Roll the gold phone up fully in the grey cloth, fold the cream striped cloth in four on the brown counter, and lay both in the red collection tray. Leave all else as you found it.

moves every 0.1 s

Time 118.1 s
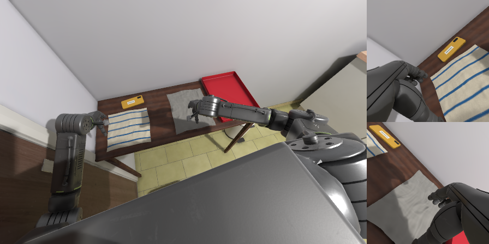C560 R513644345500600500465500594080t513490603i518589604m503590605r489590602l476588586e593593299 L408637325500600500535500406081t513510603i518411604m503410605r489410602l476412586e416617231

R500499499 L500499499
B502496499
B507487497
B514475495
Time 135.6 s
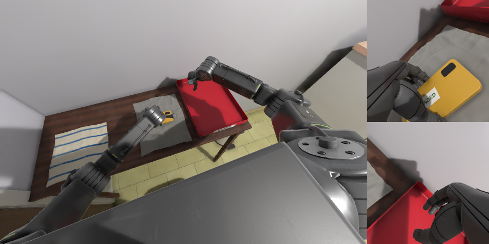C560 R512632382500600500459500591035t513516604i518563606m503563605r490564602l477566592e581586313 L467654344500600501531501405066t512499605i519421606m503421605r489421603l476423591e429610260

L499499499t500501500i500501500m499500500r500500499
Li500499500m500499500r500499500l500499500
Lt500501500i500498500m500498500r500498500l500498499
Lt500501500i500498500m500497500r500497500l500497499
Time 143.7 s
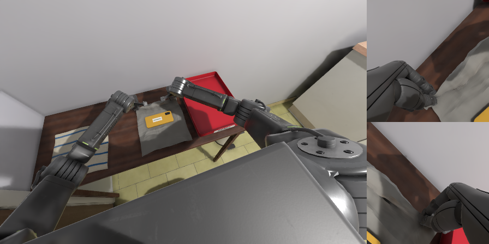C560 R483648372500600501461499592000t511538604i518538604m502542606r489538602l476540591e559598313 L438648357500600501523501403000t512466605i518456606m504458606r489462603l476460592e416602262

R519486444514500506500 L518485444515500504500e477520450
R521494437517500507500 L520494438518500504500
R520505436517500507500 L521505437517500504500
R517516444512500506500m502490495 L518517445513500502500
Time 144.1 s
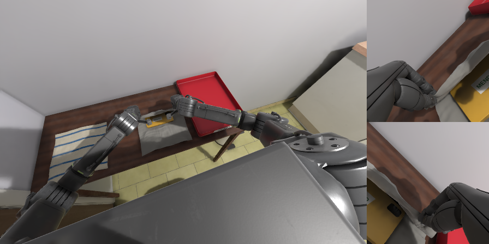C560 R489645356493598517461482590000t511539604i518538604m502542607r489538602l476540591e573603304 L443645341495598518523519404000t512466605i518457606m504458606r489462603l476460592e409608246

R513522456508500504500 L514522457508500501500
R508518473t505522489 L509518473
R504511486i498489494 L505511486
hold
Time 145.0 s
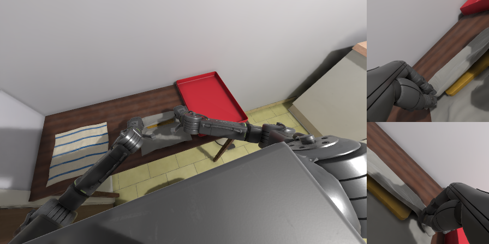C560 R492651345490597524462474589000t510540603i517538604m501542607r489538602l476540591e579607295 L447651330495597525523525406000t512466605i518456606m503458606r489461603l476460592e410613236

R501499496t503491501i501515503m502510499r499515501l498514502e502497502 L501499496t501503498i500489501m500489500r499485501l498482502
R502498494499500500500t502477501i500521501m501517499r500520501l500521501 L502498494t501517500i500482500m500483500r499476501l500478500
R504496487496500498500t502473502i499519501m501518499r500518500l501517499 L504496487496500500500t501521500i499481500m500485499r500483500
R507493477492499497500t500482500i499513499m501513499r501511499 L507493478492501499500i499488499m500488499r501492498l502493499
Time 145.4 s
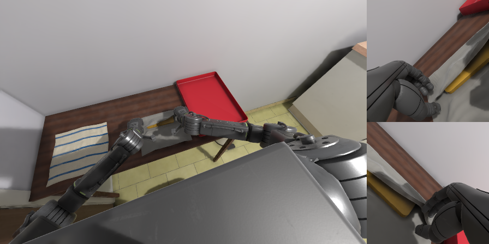C560 R493651343491597522462476589028t513519605i518559606m502560606r489559603l475561593e580606295 L448651328495597523523524406028t513481605i518439606m503441605r489439603l476439593e410613235

R510487465488496494500t500493500m501506500r501506499l502506499 L511487466487504498500t500507500i500496499r501496498l501495499e487493496
R513483458486490493500 L514482458485510497500r501497499
R513484458488480492500 L513484458486520499500
R511488463491470493500 L512489463488530500500
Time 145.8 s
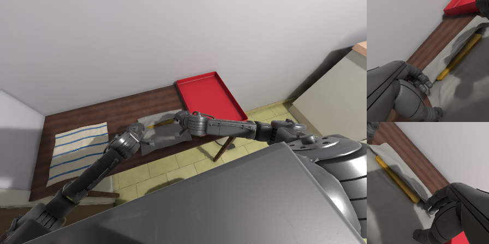C560 R497646331496600509450491586036t513515604i518563605m503564606r490563602l477565592e585603296 L452646316498600510511510401036t513485605i518437605m503436605r490437602l477435592e405610233

R508494470494462494500 L509495470491538501500
R506498476495459496500 L507498475493541501500
R506502479496457497500 L506501478495543500500
R505504481496458497500 L506504480496542500500
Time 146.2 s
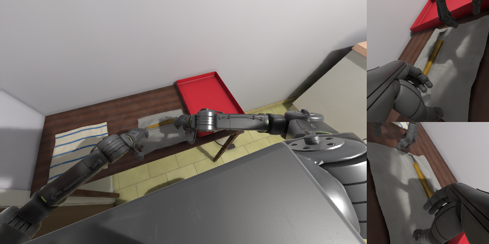C560 R499646323499600502418498557036t513515605i518563605m503564606r490563602l477565592e592594299 L455646308499600502468502405036t513485605i518437605m503436605r490436602l477435592e395602231

R505510483497461498500 L505511482497539500500
R504517486498467498500 L504517485497533500500
R503523490498477499500 L502524490498523500500
R502526494499487500500 L501526494
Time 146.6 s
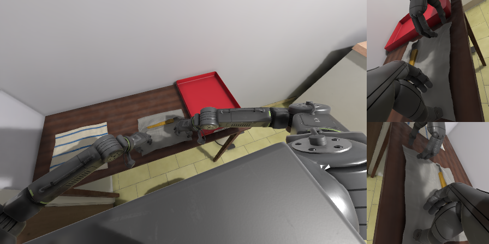C560 R500652318501600500404501526036t513515605i518563605m503564606r490563602l477565592e594588303 L456652303499600500438499421036t513485605i518437605m503436605r490436602l477435592e390596232

R501520497e495502503 L501520497
hold
hold
L500503498
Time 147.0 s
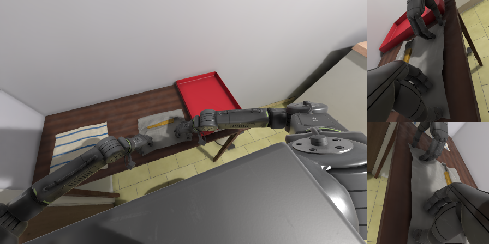C560 R500655318501600500403501524035t513515604i517563605m503563605r490563602l477565592e593588304 L456655303499600500436499423036t513485605i518437605m503436605r490436602l477435592e391597233

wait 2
R498502500t500504500i500498500m500497500r500497500l500498500 L501502501t500496499i500502500m500502500r500502500l500502500
R495502501t500506500i500496500m500495500r500495500l500496500 L503502503t500494499i500504500m500504500r500505500l500505500
R494502501i500496500 L504502504t500494500m500504500
R495502501t500505500i500496500m500495500r500495500l500496500 L504502504i500504500m500504500r500504500l500505500
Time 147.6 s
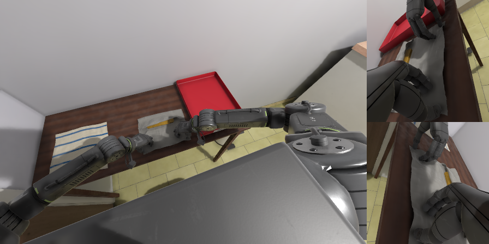C560 R499655319501600500403501524030t512517605i517560605m503560605r490560602l477563592e592589304 L456655304499600500436499423029t513481604i518440605m503439605r490440602l477438592e391597234

R496502501t500505500i500496500m500496500r500495500l500496500 L503502503t500497500i500503500m500504500r500504500l500505500
R496502501t501505500i500496500m500496500r500495500l500495500 L503502503t500496500i500503501m500504501r500504500l500505500
R496502501t501506499i500496500m500495500r500495500l500495500 Lt500495500i500503501m500504501r500504500l500505500
R496503501t501506499i500496500m500495500r500495500l500495500 L502502502t500495500i500504500m500504500r500504500l500506500
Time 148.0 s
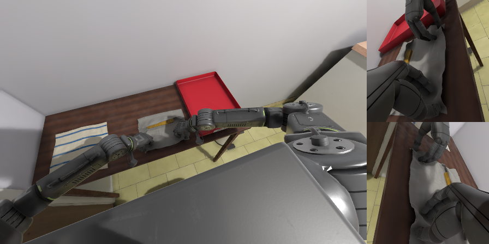C560 R498655319501600500403501524021t512520605i517555605m503554605r490553602l477556592e591589305 L457655305499600499436499423020t512478605i517446605m503445605r490445602l476445592e392598235

R496502501t500506500i500496500m500495500r500495500l500495500 L502502502t500495500i500505500m500505500r500504500l500506500
R496502501t500504500i500497500m500496500r500495500l500494500 L502502502t500495500i500505500m500505500r500504500l501506500
Rt500504500i500497500m500496500r500495500l500494500 L503502503t501494500i500505500m500505500r500504500l501506500
R496502501t500505500i500496500m500495500r500495500l500494500 Lt501494500i500505500m500505500r500504500l500506500
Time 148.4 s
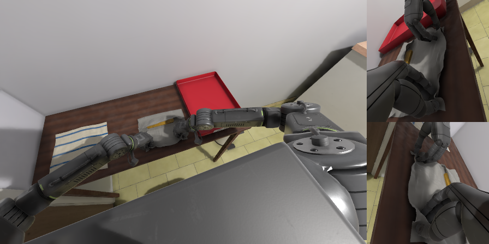C560 R497655319501600500403501523012t512524605i517550605m503548605r490547602l477549592e590590305 L458655306499600499436499423010t512474605i517451605m503451605r490450602l477452592e392598236

R496502501t500506500m500495500r500495500l500494500 L503502503t500494500i500505500m500505500r500505500l500506500
R496502501t500506500i500496500m500495500r500495500l500494500 Lt500493500i500505500m500505500r500505500l500506500
Rt501507500i500496501m500495500r500495500l500494500 Lt500493499i500506499m500505500r500505500
R499503500t501507500i500496501m500495500r500496500 L501503501t501491499i500506499m500505500r500505500
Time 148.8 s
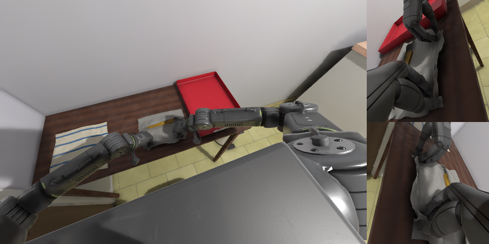C560 R495655320501600500403501524002t512529605i517546606m503543605r490541602l476542592e589590306 L459655307499600499436499423000t512470606i518457606m503457606r490456602l476460592e393599237

Rt501507500i500494499m500495500 Li500505498m500506499r500505500
Ri500497499m500499499 Lt502486496i499506498m500503498r500504500
Rt502514495i500492497m501495498 Lt503476491i499510496m501506497
Rt503524490i499487494m501492496 Lt504468486i498513494m501508496
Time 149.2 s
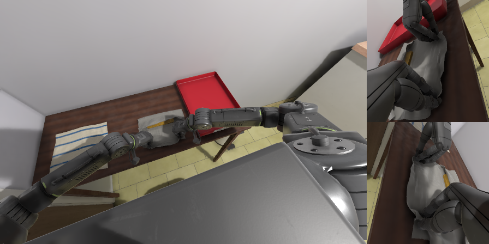C560 R495655320501600500403501523000t512531606i518542605m503542606r490538602l477540592e589591306 L459655307499600499436499423000t511468606i518460605m503458606r490461602l477460592e393599237

Rt504530486i498485493m501490495 Li498513494
hold
Rt504529487 Lt504470487
R501502500 L499502500
R501498499 L499498500
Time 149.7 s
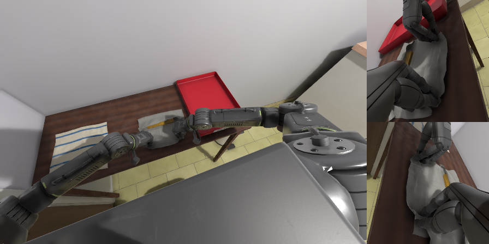C560 R495655320501600500403501523000t513533605i519542606m503541606r490538602l477540592e589591306 L459655307499600499436499423000t511467606i518461605m502458606r490462602l477460592e393599237

R501493499 L499493500
R501485499 L500485500m502509495e494492503
R500478499 L500479499m502510495
R500481499 L501481498
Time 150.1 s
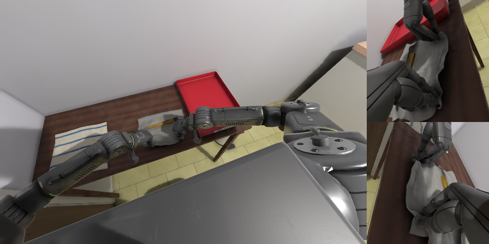C560 R496652319501600500403501524000t513534605i519543606m503541606r490538602l477540592e590589305 L459652307499600499436499423000t512464605i518461604m504457607r490462602l477460592e392597237

R500488499
hold
hold
hold
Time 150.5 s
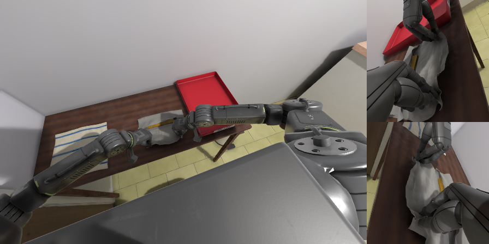C560 R495649319501600500403501524000t513534605i519543606m503541606r490538602l477540592e590588306 L459649307499600499436499423000t512464605i518461604m504457607r490462602l477460592e391596237

hold
R498495505500505500500 L497496506500496499500
R496490513500510500500 L495491514501491499500
R492482526500516501500 L491482527501484499500
R488475537501520501500 L488475537501480500500
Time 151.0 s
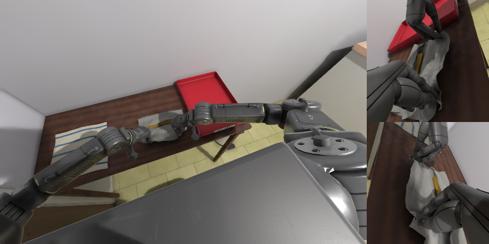C560 R494646323501600499405501531000t513534605i519543606m503540606r490538602l477540592e589588307 L458646310500600500442500418000t512464605i518461604m504457607r490462602l477460592e392596239

R485471545501522501500 L484471546500478500500
R483473550501523500500 L483473551501477500500
R482486553500523500500 L482486554500477500500
R482501555500522500500 L482500555501477500500
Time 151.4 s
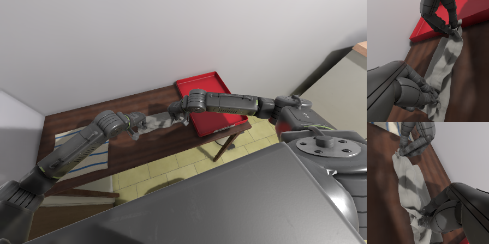C560 R489639338500600500415500553000t513534605i519543606m503540606r490538602l477540592e583589310 L453639326500600500463500407000t512464605i518461604m504457607r490462602l477460592e395596246

R483517553501520500500 L482517553500479500500
R484528549501518500500 L484528549501482500500
R487532541501514500500 L486533540501487501500
R489531531501510500500 L490531531501490501500
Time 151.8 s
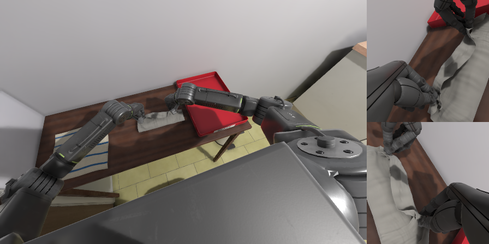C560 R484645353500600499428501569000t513534605i519543606m503540606r490538602l477540592e572594312 L448645341501600499483499401000t512464605i518461605m504456607r490462602l477460592e404599254

R494522519e481506502 L493522519
R497512509
L499505502
hold
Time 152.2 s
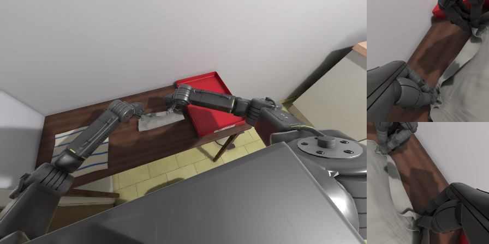C560 R483651358500600499431501573000t513534605i519543606m503540606r490538602l477540592e567595313 L446651346500600500488500401000t512464605i518461605m504456607r490462602l477460592e407600257

hold
hold
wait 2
R500499500t502524489i497485494m501493497r500501500l500501500 L500499500t504475489i498511495m500510495r500499500l500499500
R499499501t501510495i498496498m500503499r499508501l497508501 L499498501t502490495i499499499m499500497r499492501l497492501
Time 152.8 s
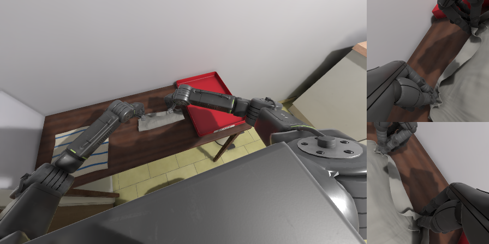C560 R482651359500600500431500573000t514534605i519543606m504540606r490538602l477540592e567595313 L446651347500600500488500401000t511464605i518461605m504456607r490461602l477460592e407601257

R499498502t499491499i499512500m500515500r499518502l498518501 L499498502t502511499i501484502m499484500r499482502l498481501
R498497504t499481500i499515500m499522500r499524501l500523500 L498497504t503522500i501476501m500483499r499475501l500477500
R496494510t499479500i499519498m500518499r500516499 L497494510t503522501i501481501m501487499r500483500
R494488516t500487500i500512499m500511499r501509498l502508499 L495487517i499489499m501492499r501492498
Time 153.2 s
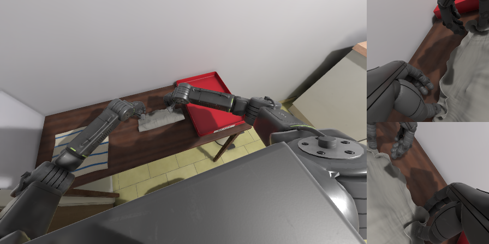C560 R482650360500600500431500573026t513520605i518558606m503559605r489561604l475562593e566595313 L445650348500600500488500401025t513479605i518441606m503441606r489438604l476438593e408600258

R494472517t500496500i500506500m500504500l502503499 L495472517l501497499
R496458514 L496458514e494481516
R498451507 L497452507
R499455502i500499500 L499455502
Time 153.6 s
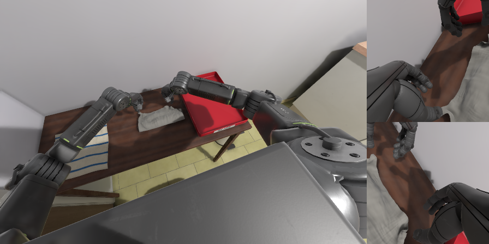C560 R480638365500600500431500573036t513515605i518564606m503563605r490564602l477565592e565591317 L444638353500600500488500401034t513484604i517437605m504437606r490437602l476435592e407595262

R500468499 L500469499
L500483499
hold
hold
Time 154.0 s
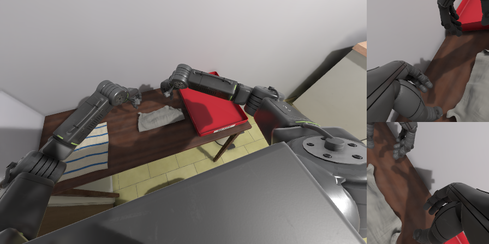C560 R480632365500600500431500573035t513515605i518563605m503563605r490564602l477565592e566588318 L444633353500600500488500401034t513484604i517437605m504437606r490437602l476435592e405593264

hold
hold
B500500501
B500498507
L500499499 B500494520
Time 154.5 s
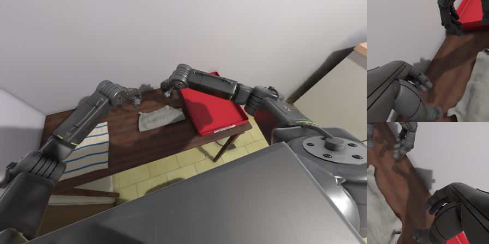C560 R480632365500600500431500573035t513515605i518563605m503563605r490564602l477565592e566588318 L444633353500600500488500401034t513484604i517437605m504437606r490437602l476435592e405593264

B499490536
B499487550
B500484561
B500481569
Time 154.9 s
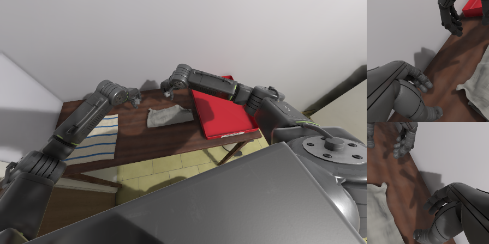C560 R480632365500600500431500573035t513515605i518563605m503563605r490564602l477565592e566588319 L444632353500600500488500401034t513484604i517437605m504437606r490437602l476435592e405592264

B500479575
B500479577
B500479577
B499481572
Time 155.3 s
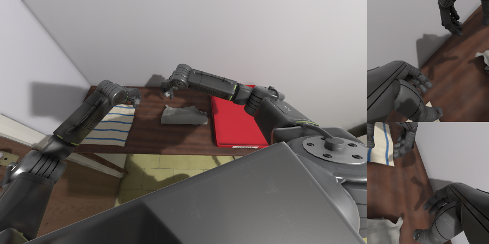C560 R480632365500600500431500573035t513515605i518563605m503563605r490564602l477565592e567588316 L444632353500600500488500401034t513484604i517437605m504437606r490437602l476435592e405592266

B499483565
B500485555
B500488543
B500492528
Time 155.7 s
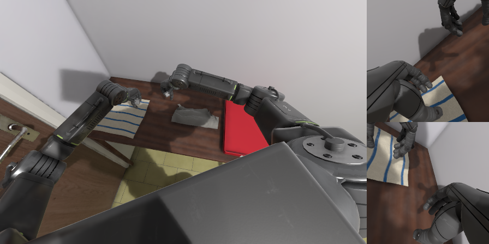C560 R480632365500600500431500573035t513515605i518563605m503563605r490564602l477565592e566588318 L444632353500600500488500401034t513484604i517437605m504437606r490437602l476435592e405592264

B500497513
hold
hold
hold
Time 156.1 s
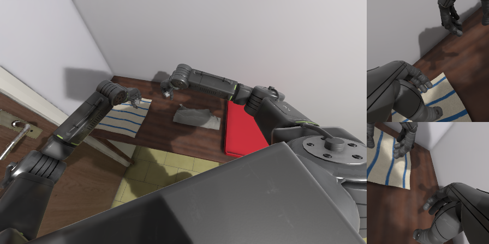C560 R480632365500600500431500573035t513515605i518563605m503563605r490564602l477565592e566588318 L444632353500600500488500401034t513484604i517437605m504437606r490437602l476435592e405592264

hold
hold
R492502496500505500500t500499500i500501500m500501500r500501500l500501500 L489502501t500501500i500499500m500499500r500499500l500499500
R481506491500511500500 L475506503500499500500
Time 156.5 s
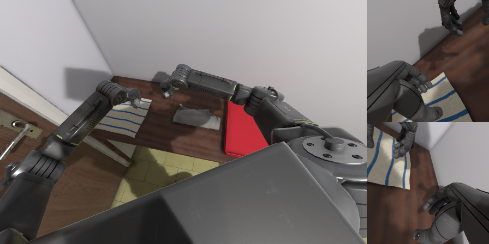C560 R480632365500600500432500573035t513515605i518563605m503563605r490564602l477565592e565588318 L443633353500600500488500401035t513484604i517437605m504436606r490436602l476435592e405592263

R467511486500519500500 L457510505
R456514481500525500500 L445514507500498500500
R449516479500529500500 L437516508
R446517477501531500500 L433517509500498500500
